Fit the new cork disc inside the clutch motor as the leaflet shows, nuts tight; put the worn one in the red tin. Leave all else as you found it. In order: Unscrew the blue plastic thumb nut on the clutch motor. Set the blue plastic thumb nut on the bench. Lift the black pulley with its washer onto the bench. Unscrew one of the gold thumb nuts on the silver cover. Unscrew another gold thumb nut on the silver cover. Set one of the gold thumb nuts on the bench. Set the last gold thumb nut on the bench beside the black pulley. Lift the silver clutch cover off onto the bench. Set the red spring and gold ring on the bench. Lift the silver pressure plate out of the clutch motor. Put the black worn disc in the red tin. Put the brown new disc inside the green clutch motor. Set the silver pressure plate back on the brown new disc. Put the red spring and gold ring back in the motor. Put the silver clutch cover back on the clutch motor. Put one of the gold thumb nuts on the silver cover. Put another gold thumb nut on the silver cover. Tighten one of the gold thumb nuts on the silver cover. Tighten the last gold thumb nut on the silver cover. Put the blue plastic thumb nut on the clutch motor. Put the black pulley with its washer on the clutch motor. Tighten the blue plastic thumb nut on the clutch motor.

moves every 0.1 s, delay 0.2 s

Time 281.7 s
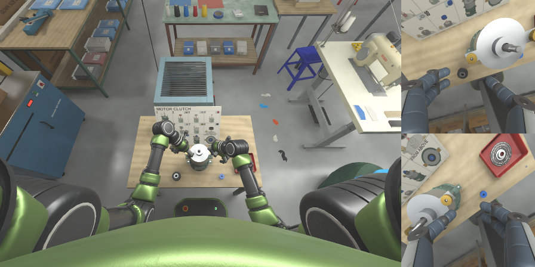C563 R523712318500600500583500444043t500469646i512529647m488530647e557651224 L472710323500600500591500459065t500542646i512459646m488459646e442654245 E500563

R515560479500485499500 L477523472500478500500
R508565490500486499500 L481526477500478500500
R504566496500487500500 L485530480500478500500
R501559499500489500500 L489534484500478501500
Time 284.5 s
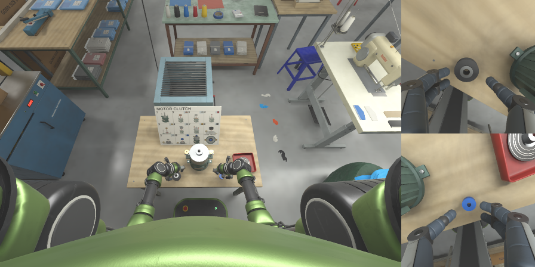C563 R532755305500600500597500474043t500469646i512530647m488530647e554652228 L459755307500600500587499550066t500542646i512459646m488459646e442652226 E500563

R500520499t500505500i500496500m500496500 L499520499499500500500t500496500i500504500m500504500
R501514499t500506500i500495500m500495500 L500514499t500495500i500505500m500505500
R500508500t500506500i500495500m500495500 L500508499t500495500i500505500m500505500
R500503500t500506500i500495500m500495500 Lt500495500i500505500m500505500
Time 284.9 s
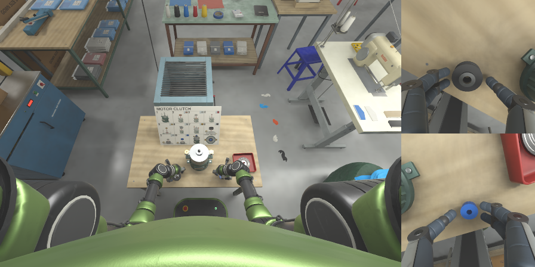C563 R532763305500600500597500474042t500470646i512529647m488529647e553653233 L459763306500600500586500550064t500541646i512460646m488460646e442653231 E500563

Rt500506500i500495500m500495500 Lt500495500i500505500m500505500
Rt500506500i500495500m500495500 Lt500495500i500505500m500505500
Rt500501500i500495500m500499500 Lt500495500i500505500m500505500
Rt500500499i500495500 Lt500500499i500505500m500505500
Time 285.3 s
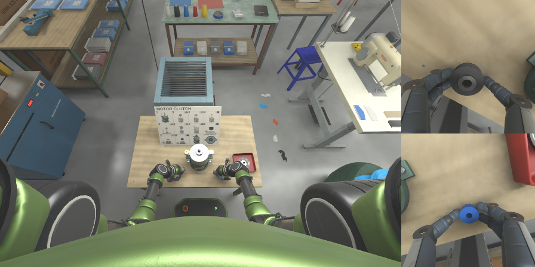C563 R532765305500600500597500474028t500478646i512523646m488524647e553653235 L459765306500600499586501550052t500535646i512466646m488466647e442653233 E500563

Rt500507498i500497499m500495499 Lt500501500i500505500m500499500
Rt500516494i500493497m500489496 Lt500491498i500505499m500505499
Rt500519493i500490496m500487496 Lt500481496i500509498m500511498
R500496500t500516494m500486496 L500495499t500475493i500515496m500517496
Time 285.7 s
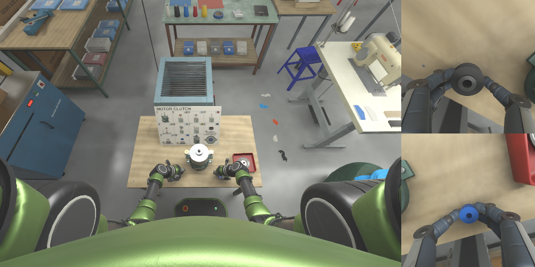C563 R532765305500600500597500474026t500478646i512519647m488523647e553653235 L459765306500600499586501550047t500534645i512470647m488469647e442653233 E500563

R501488500i500489496 L500486499t500479494
R503477502500498500500t500516494i500488496m500485495 L500473499t500479493i500518495m500520495
R505467504500494500500 L500458499
R507457508500490500500m500484495 L500445498
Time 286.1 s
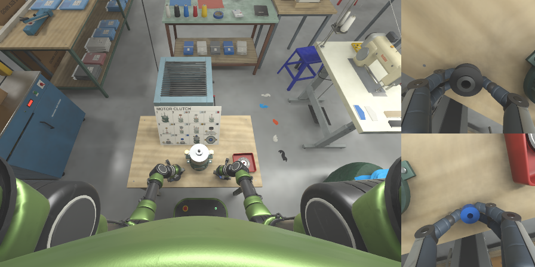C563 R532764305500600500597500474023t500481645i512520646m488523647e553653234 L459764306500600499586501550042t500528645i512470646m488469646e442653231 E500563

R509448510500487500500t500517494 L500436499
R511442513500485500500t500518493i500487496m500483495 L500432499
R512439514499484500500t500520492i500485495m500481494 L500431499501500500500
R513438514499484500500t500521491i500484494m500481493 L501431500
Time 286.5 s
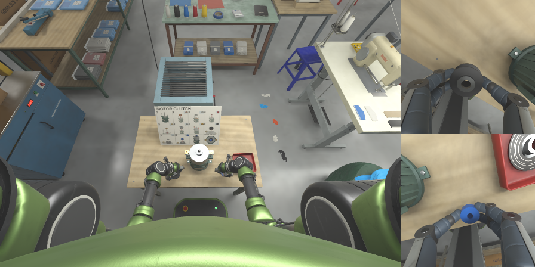C563 R534751308500600500599500483023t500481645i512520646m488523647e553653230 L459748306500600500586500550041t500528645i512470646m488470646e442651222 E500563

R513438515499484500500 L503432501
R513438515500484500500t500520491 L509434505
R513438515500483499500 L519439511
R512441514500484499500 L530448519
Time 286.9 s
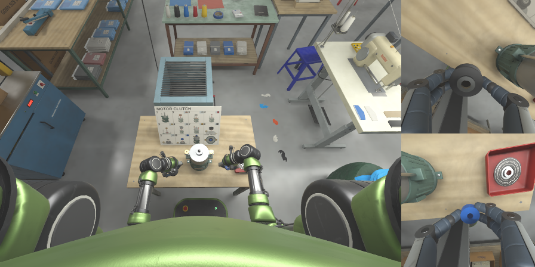C563 R538731313500600500600500501022t500482645i512519646m488523647e552653230 L459726306500600501586500550041t500528645i512470646m488470646e441648214 E500563

R510447512499486500500 L541459527
R508461509499490500500 L549470533
R505477505 L554477535
L555482536
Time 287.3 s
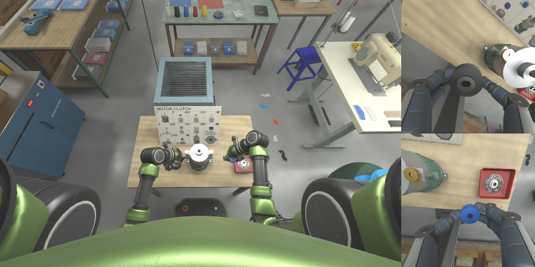C563 R542711318500600500598500520022t500482645i512519646m488523647e552653235 L467708312500600500586500550041t500528645i512470646m488470646e438650218 E500563

L556487536
L549492531
L538498523t500481494
L524501514
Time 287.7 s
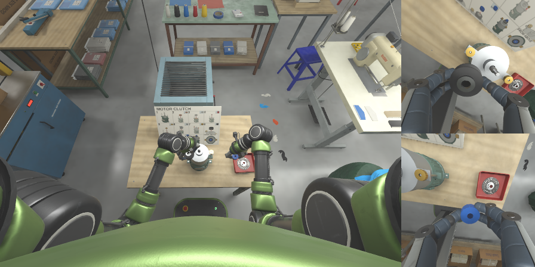C563 R544705319500600500597500524022t500482645i512519646m488523647e552653237 L485701323499600500586501550041t500528645i512470646m488470646e438653234 E500563

L514502508
L507501504
L503500502
L501500500
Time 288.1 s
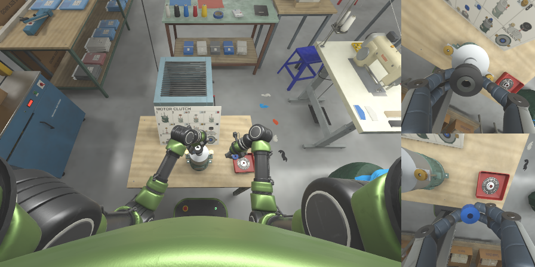C563 R543705318500600500597500524022t500482645i512519646m488523647e552653237 L495702330499600500586500550041t500528645i512470646m488470646e442654244 E500563

hold
hold
hold
L500500499
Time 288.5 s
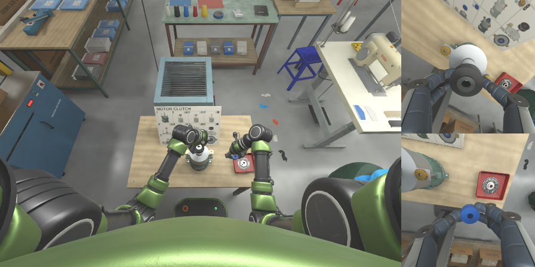C563 R544705318500600500597500524022t500482645i512519646m488523647e552653237 L496702331500600500586500550041t500528645i512470646m488470646e442654245 E500563

L499502500500501500500
L499504501
L499505502
L499506501
L499506500
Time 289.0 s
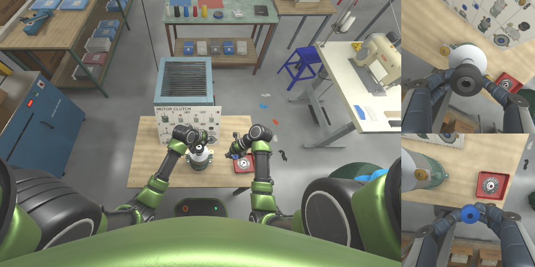C563 R544705319500600500597500524022t500482645i512519646m488523647e552653237 L496703331500600500587500550041t500528645i512470646m488470646e442654245 E500563

L500506500
Rt500519492i500484494m500480493 L500506499
L500506499
L500506499
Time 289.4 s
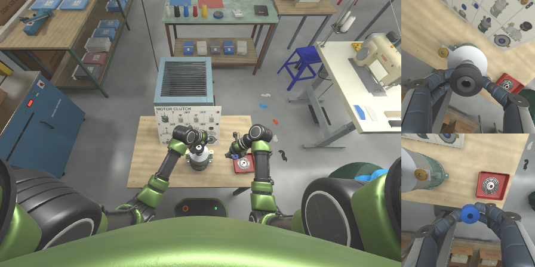C563 R544705318500600500597500524022t500482645i512519646m488523647e552653237 L496705331500600500587500550041t500528645i512470646m488470646e443654245 E500563

L500506499
L500506499
L500506499
L499506499
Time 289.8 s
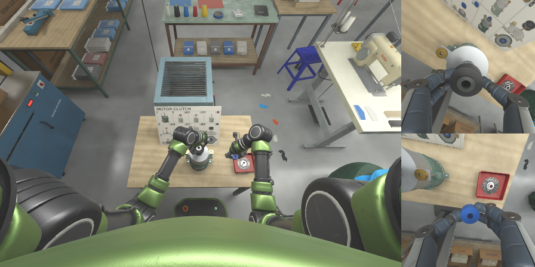C563 R544705318500600500597500524022t500482645i512519646m488523647e552653237 L496708332500600500587500549041t500528645i512470646m488470646e443654245 E500563

L499506499
L499506499
L500506499
L500506499
